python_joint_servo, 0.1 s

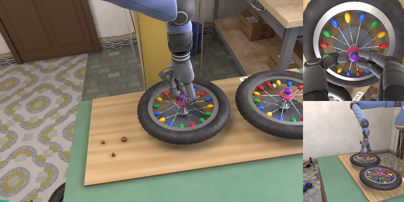R joints 86 30 -116 108 -64 -13 -25, 647 -109 117, 0 0 -100, -98 -19 0, 23, tips 0 -24 159, 15 22 161, -15 22 160. Torso joints 878. Camera 1359 -313 789, -74 9 -67, 22 97 -11
arm.servo_j([1.496, 0.515, -2.031, 1.884, -1.113, -0.219, -0.431])
arm.gripper.move(0.023)
arm.move_thumb(0.000, -0.024, 0.159)
arm.move_index(0.015, 0.022, 0.161)
arm.move_middle(-0.015, 0.022, 0.160)
torso.move(0.878)

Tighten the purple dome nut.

arm.servo_j([1.527, 0.501, -2.076, 1.888, -1.075, -0.200, -0.863])
